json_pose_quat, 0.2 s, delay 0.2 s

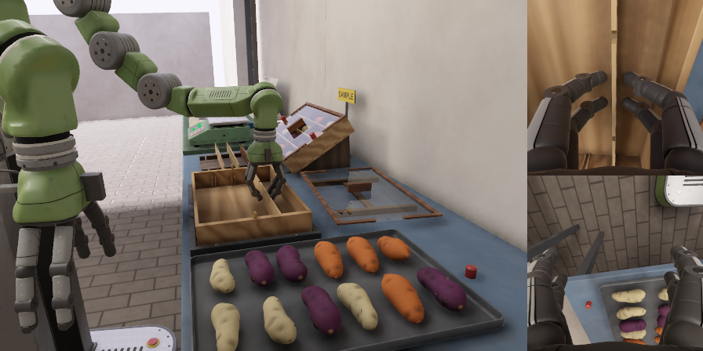R 275 -538 145, 0 0 -100, 0 100 0, 126, tips 18 -74 147, 18 74 147, -18 74 147, -18 -74 147. L 550 -7 42, -4 0 -100, 99 11 -4, 18, tips 18 17 147, 18 -17 147, -18 -17 147, -18 17 147. Base. Camera 489 -951 398, 6 95 -31, 100 -8 -4
{"right": {"position": [0.275, -0.538, 0.145], "rotation": [0.001, 0.000, -1.000, -0.001], "gripper": 0.126, "thumb": [0.018, -0.074, 0.147], "index": [0.018, 0.074, 0.147], "middle": [-0.018, 0.074, 0.147], "ring": [-0.018, -0.074, 0.147]}, "left": {"position": [0.550, -0.007, 0.042], "rotation": [0.016, -0.665, -0.746, 0.012], "gripper": 0.018, "thumb": [0.018, 0.017, 0.147], "index": [0.018, -0.017, 0.147], "middle": [-0.018, -0.017, 0.147], "ring": [-0.018, 0.017, 0.147]}, "base": [0.000, 0.000, 0.000]}

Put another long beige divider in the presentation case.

{"right": {"position": [0.275, -0.539, 0.145], "rotation": [0.001, 0.000, -1.000, 0.000]}, "left": {"position": [0.549, 0.001, 0.085], "gripper": 0.024, "thumb": [0.018, 0.020, 0.147], "index": [0.018, -0.020, 0.147], "middle": [-0.018, -0.020, 0.147], "ring": [-0.018, 0.020, 0.147]}}
